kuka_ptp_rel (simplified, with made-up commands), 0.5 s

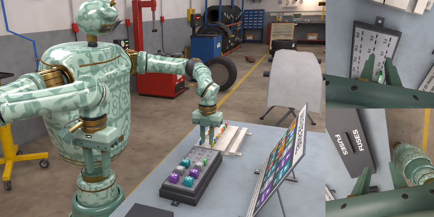R joints 111 84 -97 124 -123 117 -93, 355 -384 222, -1 0 -100, -100 -7 1, 40. L joints 89 29 -92 94 115 -102 8, 489 122 114, 1 1 -100, 100 1 1, 22. Torso joints 359. Base. Camera 819 -911 618, -43 84 -32, 90 45 -3

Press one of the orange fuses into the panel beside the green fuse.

L: PTP_REL {A1 -2.39, A2 19.64, A3 1.23, A4 11.64, A5 -2.26, A6 1.32, A7 -8.51}
